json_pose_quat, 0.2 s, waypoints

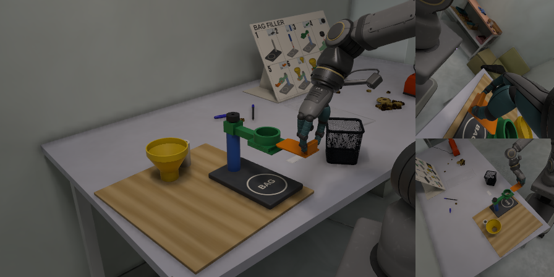R 288 -144 170, 3 -1 -100, 32 95 0, 17, tips 13 18 104, 13 59 105, 5 38 52. Base. Camera 84 578 532, 47 -77 -43, -86 -51 -5
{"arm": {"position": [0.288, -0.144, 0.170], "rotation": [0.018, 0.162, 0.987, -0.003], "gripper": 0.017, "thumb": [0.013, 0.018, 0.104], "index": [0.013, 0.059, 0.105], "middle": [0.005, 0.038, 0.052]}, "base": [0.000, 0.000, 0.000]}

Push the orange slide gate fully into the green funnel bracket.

{"arm": {"position": [0.288, -0.143, 0.163], "rotation": [0.018, 0.160, 0.987, -0.003], "gripper": 0.002, "thumb": [0.015, 0.034, 0.100], "index": [0.015, 0.043, 0.101], "middle": [0.005, 0.037, 0.053]}}
